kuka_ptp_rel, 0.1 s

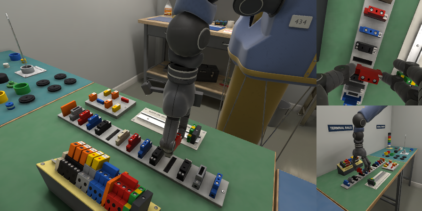R joints -39 134 18 118 -49 15 -28, 647 -446 85, 1 0 -100, -99 10 -1, 61, tips 0 -37 176, 15 58 178, -15 34 178. Torso joints 629. Camera 983 -428 418, -81 -15 -56, -22 98 5

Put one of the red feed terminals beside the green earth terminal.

PTP_REL {A1 1.85, A2 -0.85, A3 -0.54, A4 2.84, A5 -0.65, A6 -0.81, A7 1.16}
GRIP(46.0)
